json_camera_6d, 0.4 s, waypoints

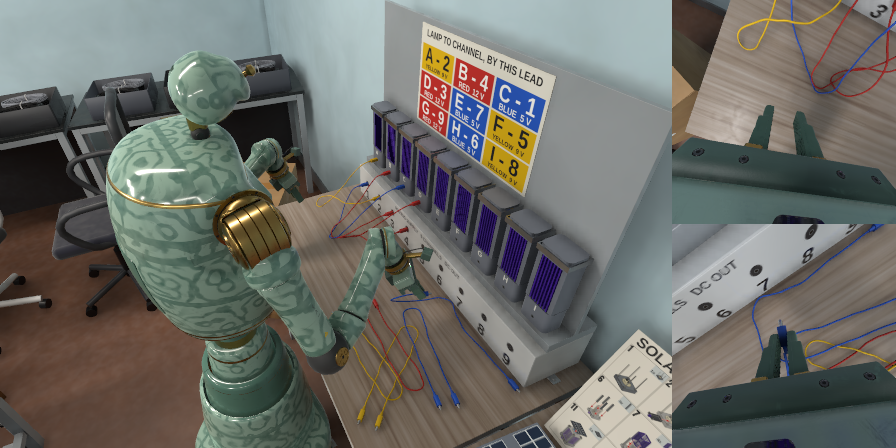R 225 182 1150, 55 65 52, 2 62 -79, 11. L -131 -94 1448, 38 58 72, 53 50 -68, 28. Base. Camera 981, -6 -78 -63
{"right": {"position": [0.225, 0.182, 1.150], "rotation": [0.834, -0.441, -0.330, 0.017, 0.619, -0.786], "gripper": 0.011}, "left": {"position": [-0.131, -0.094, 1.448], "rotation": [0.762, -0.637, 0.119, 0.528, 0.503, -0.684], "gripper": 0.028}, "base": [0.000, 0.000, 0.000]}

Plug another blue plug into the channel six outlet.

{"right": {"position": [0.252, 0.132, 1.229], "rotation": [0.776, -0.624, -0.095, 0.365, 0.567, -0.739], "gripper": 0.006}, "left": {"position": [-0.131, -0.093, 1.449], "rotation": [0.762, -0.637, 0.119, 0.528, 0.503, -0.684], "gripper": 0.028}, "base": [0.000, 0.000, 0.000]}
